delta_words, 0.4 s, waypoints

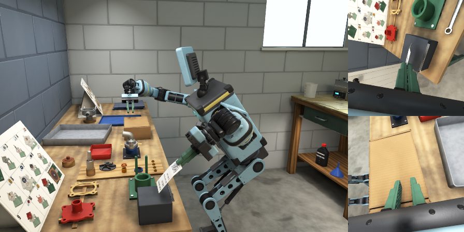R -287 446 1789, 11 74 -66, -99 0 -17, 20. L 24 394 863, -74 66 -12, 65 75 11, 0. Base. Camera 578, 0 26 97, 100 -1 0

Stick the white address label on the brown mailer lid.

R right 0 L left 52 up 89 away 59 B500500500
